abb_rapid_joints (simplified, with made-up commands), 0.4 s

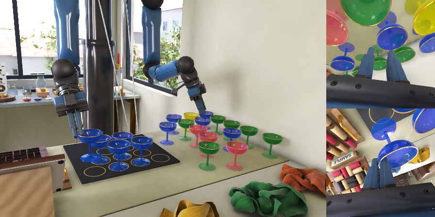R joints 18 -3 107 11 -69 -1, 529 -319 799, 60 0 -80, 25 95 18, 7. L joints -6 -2 109 -25 -99 42, 453 270 792, 16 40 -90, -68 70 19, 28. Torso joints 638. Base. Camera 1281 -541 1070, -79 56 -24, 57 82 4
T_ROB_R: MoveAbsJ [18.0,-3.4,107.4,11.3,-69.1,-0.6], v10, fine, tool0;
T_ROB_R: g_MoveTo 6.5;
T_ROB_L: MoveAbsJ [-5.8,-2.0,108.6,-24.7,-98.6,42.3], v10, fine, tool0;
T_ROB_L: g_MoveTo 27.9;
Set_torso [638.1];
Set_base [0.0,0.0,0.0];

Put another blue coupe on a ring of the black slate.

T_ROB_R: MoveAbsJ [17.7,-4.0,105.3,11.2,-66.5,-0.2], v40, fine, tool0;
T_ROB_R: g_MoveTo 0.0;
Set_base [-0.1,-0.1,0.0];
